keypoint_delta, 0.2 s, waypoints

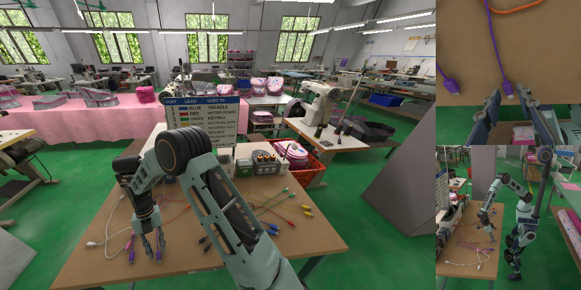R -252 685 274, 14 94 -32, 91 1 42, 34. Base. Head -6 32. Camera 723, 0 53 85, 100 0 0

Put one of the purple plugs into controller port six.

R499515501500500500500500500 B500500500 E500499
